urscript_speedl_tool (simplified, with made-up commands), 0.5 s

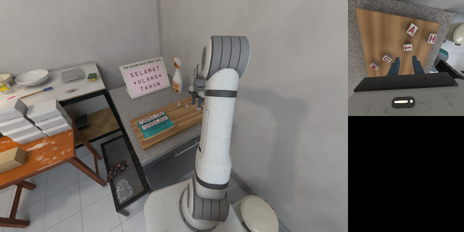R 146 543 629, 0 100 -1, 71 0 -70, 34. Base. Head -17 46. Camera 637, 0 72 69, 100 0 0

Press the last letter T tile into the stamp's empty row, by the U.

speedl(in_tool([0.041, 0.014, 0.026, 0.00, -0.01, -0.02]), a=5)
rq_move(177)
set_base([0.000, 0.000, 0.000])
set_head([0.00, 0.00])
